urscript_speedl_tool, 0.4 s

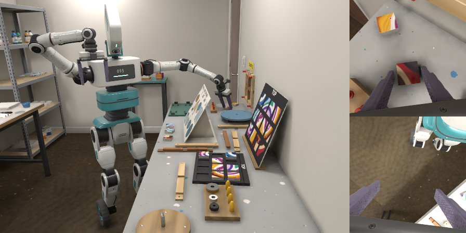R -462 265 1522, 0 100 0, 85 0 52, 128. L 402 606 2088, 33 90 27, 65 -1 -76, 62. Base. Camera 633, -1 31 95, 100 4 0

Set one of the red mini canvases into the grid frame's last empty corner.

speedl(in_tool([0.000, 0.000, 0.000, 0.00, 0.00, 0.00]), a=5) # right
rq_move(0) # right
speedl(in_tool([-0.002, 0.001, 0.000, 0.00, 0.00, 0.00]), a=5) # left
rq_move(165) # left
set_base([0.000, 0.000, 0.000])
